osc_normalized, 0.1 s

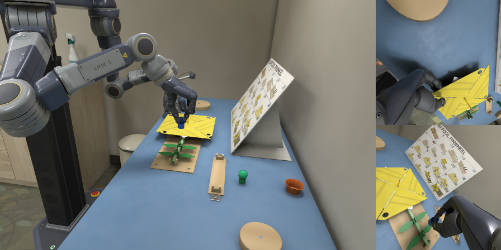R 492 -173 912, 0 0 -100, 90 44 0, 0, tips 15 35 124, 17 55 125, 6 44 67, -10 42 59, -21 40 54. L 418 102 828, 26 -94 -21, -1 -22 98, 16, tips 15 -31 125, 24 -62 126, 6 -63 126, -10 -41 64, -22 -40 57. Base. Camera 617 -838 1182, -14 91 -39, 99 17 3

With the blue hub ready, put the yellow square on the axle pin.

[0.000, 0.000, 0.019, 0.000, 0.000, 0.000, 1.00, 0.000, 0.000, 0.000, 0.000, 0.000, 0.000, 0.000, 0.000, 0.000, 0.000, 0.000, 0.000, 0.000, 0.000, 0.000, -0.001, -0.009, -0.011, 0.045, 0.029, 0.000, 0.65, 0.000, 0.000, 0.000, 0.000, 0.000, 0.000, 0.000, 0.000, 0.000, 0.000, 0.007, 0.005, 0.006, 0.007, 0.010, 0.000, 0.000, 0.000]
